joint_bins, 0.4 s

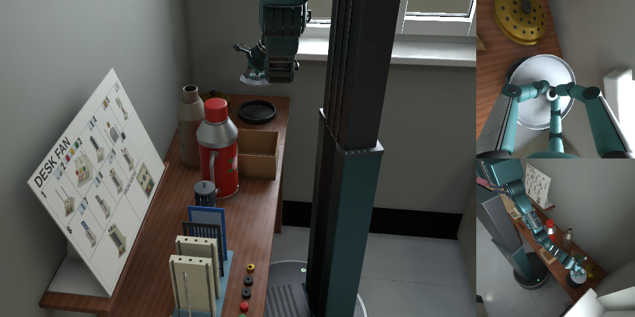R joints 102 36 64 35 -96 44, 33 -579 183, -2 -55 -84, -88 -39 27, 15, tips 0 -21 152, 7 4 147, -16 9 152. Torso joints 766. Base. Camera 353 1135 1094, -11 -79 -60, -99 16 -3

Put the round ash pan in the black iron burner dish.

128 128 126 128 129 127 1 128 128 128 128 128 128 128 128 128 97 128 128 128
